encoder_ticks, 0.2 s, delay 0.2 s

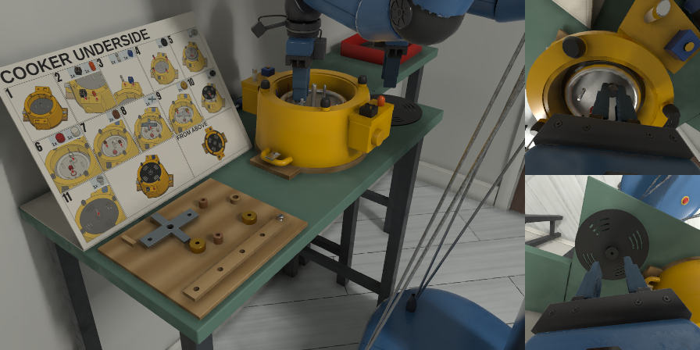R joints 18 -17 109 0 -92 -37, 320 -292 75, 0 0 -100, -34 94 0, 42. L joints -37 18 75 0 -93 -131, 450 -61 103, -1 0 -100, 21 -98 0, 16. Torso joints 785. Base. Camera 88 840 520, 38 -75 -54, -89 -45 0
2248,1860,3285,2047,1001,1623,42,1631,2248,2907,2051,984,557,16,785,0,0,2048

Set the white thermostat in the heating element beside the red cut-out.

2248,1860,3285,2047,1001,1623,42,1631,2250,2892,2049,997,557,31,785,0,0,2048
